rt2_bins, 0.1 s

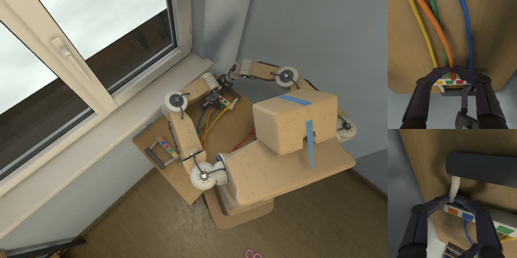R 570 1 22, 20 41 -89, -83 -41 -37, 7, tips 0 -13 145, 0 11 144. L 444 58 59, 8 -23 -97, 90 43 -3, 5, tips 0 10 146, 0 -11 147. Base. Camera -74 335 1061, 38 -10 -92, -31 -95 -2

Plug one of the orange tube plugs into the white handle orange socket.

0 128 128 128 128 128 128 255 128 128 128 128 128 128 144 138 127 129 126 129 255 128 128 128 128 128 128 128 128 128
